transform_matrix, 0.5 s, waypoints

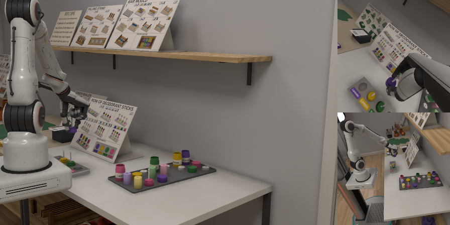R 391 399 192, 0 9 -100, 91 42 3, 20, tips 21 38 176, 21 94 178, 9 64 89, -15 61 79, -31 59 72. Base. Camera -337 -1416 626, 57 80 -19, 82 -58 1
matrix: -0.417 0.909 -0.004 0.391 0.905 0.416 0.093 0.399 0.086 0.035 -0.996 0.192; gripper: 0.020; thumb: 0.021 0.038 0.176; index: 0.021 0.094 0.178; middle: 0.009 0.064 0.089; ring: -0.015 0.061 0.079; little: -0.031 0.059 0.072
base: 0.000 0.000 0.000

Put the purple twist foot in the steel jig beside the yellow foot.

matrix: -0.415 0.910 -0.006 0.349 0.905 0.413 0.105 0.458 0.098 0.037 -0.995 0.096; gripper: 0.004; thumb: 0.022 0.050 0.173; index: 0.023 0.083 0.175; ring: -0.015 0.062 0.079; little: -0.030 0.059 0.072
